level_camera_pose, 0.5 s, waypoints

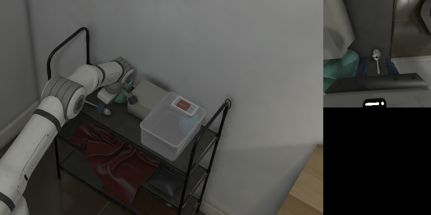R -68 1477 1269, -22 97 14, -54 0 -84, 48. Camera 1522, 7 76 65, 100 -9 0
R483869567478597514446500416048

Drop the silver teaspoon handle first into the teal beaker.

R483876567478597514446500416048
